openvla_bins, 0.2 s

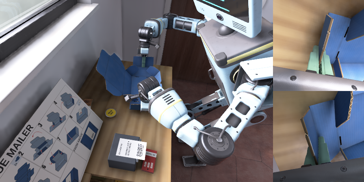R 46 -172 1128, -4 88 46, -1 46 -89, 3. L 40 86 862, -5 49 87, 3 -87 49, 2. Base. Camera 719, 4 -72 -70

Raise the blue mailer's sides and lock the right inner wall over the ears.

128 127 104 145 129 128 0 129 104 128 113 128 127 8 128 128 128
